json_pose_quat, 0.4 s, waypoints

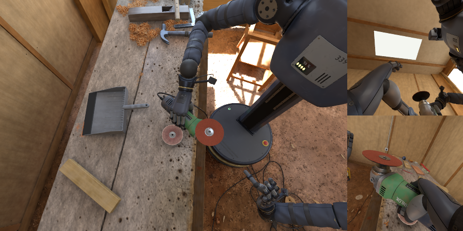R 469 -176 127, 13 42 -90, 89 34 29, 26, tips 23 27 121, 18 74 124, 4 61 123, -12 65 121, -27 68 109. L 423 136 165, -4 -96 26, -9 -25 -96, 96, tips 15 26 115, 21 -120 116, 4 -120 117, -12 -121 113, -30 -122 87. Camera 659 -17 793, -23 -31 -92, -77 63 -1
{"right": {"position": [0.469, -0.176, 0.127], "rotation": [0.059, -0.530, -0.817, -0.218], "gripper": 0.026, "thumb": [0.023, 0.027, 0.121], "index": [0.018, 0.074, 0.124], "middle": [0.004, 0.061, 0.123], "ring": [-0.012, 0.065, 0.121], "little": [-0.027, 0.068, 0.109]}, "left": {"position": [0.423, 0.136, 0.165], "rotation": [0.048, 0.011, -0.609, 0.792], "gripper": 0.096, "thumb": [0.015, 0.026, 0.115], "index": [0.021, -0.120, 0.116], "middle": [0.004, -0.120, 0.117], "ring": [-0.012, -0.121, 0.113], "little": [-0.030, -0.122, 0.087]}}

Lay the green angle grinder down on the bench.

{"right": {"position": [0.458, -0.287, 0.139], "rotation": [0.016, -0.663, -0.715, -0.222], "gripper": 0.012, "thumb": [0.022, 0.072, 0.098], "index": [0.020, 0.042, 0.114], "middle": [0.005, 0.056, 0.120]}, "left": {"position": [0.417, 0.160, 0.166], "rotation": [0.048, 0.010, -0.608, 0.793], "thumb": [0.015, 0.025, 0.115], "ring": [-0.012, -0.120, 0.113], "little": [-0.028, -0.117, 0.093]}}
